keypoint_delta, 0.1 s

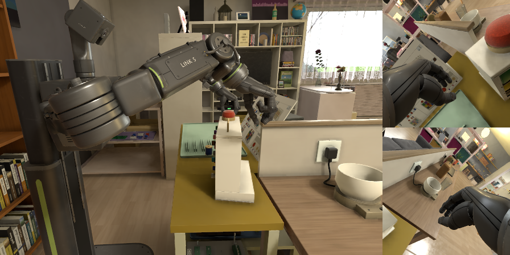R 171 139 548, 14 99 0, 99 -14 2, 6, tips 12 30 105, 20 48 105, 5 48 105, -8 34 56, -17 33 50. L 156 208 932, 1 100 0, -99 1 15, 20, tips 12 -23 105, 20 -55 105, 5 -55 105, -8 -34 56, -18 -32 50. Base. Camera 1200, -1 27 96, 100 2 0

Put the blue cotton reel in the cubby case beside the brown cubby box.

R500499497505499501496501502t500501499i499499500m500500500r500500499l500500500 L496507503495499500506499498t500505500i500495500m500495500r500500500l500500500 B500500500
